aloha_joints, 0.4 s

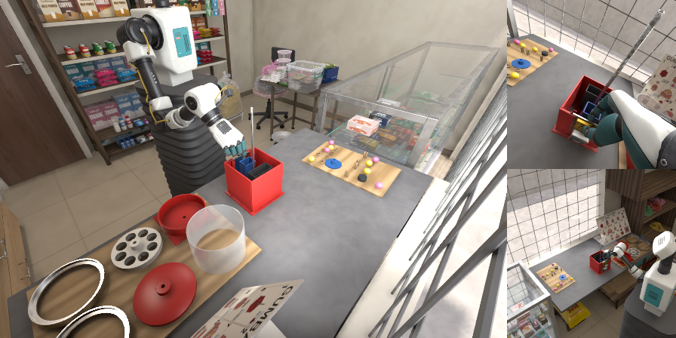R joints 20 10 106 10 -85 24, 539 -261 140, 9 23 -97, 96 -27 3, 4, tips 16 34 125, 16 60 126, 7 45 63, -10 43 56, -22 42 51. Torso joints 432. Base. Camera 943 -788 584, -44 66 -61, 84 54 -3
[0.352, 0.171, 1.856, 0.181, -1.485, 0.413, 0.04, 0.016, 0.034, 0.125, 0.016, 0.060, 0.126, 0.007, 0.045, 0.063, -0.010, 0.043, 0.056, -0.022, 0.042, 0.051, 0.432, 0.000, 0.000, 0.000]

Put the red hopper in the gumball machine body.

[0.351, 0.172, 1.854, 0.183, -1.483, 0.413, 0.08, 0.016, 0.032, 0.125, 0.016, 0.063, 0.126, 0.007, 0.044, 0.063, -0.010, 0.043, 0.056, -0.022, 0.042, 0.051, 0.432, 0.000, 0.000, 0.000]
